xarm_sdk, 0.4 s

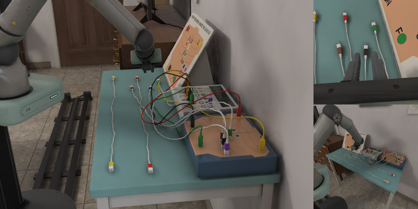R 448 336 110, -28 66 -70, 90 44 6, 19. Base. Camera 1130 -918 567, -42 82 -39, 89 45 -3
arm.set_servo_cartesian([448.0, 335.5, 109.6, 175.2, -45.4, 119.7])
arm.set_gripper_position(146)
base.move(0.0, 0.0, 0.0)

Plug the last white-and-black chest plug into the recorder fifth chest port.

arm.set_servo_cartesian([444.5, 341.3, 49.0, 179.9, -50.5, 112.7])
base.move(0.0, -0.1, 0.0)
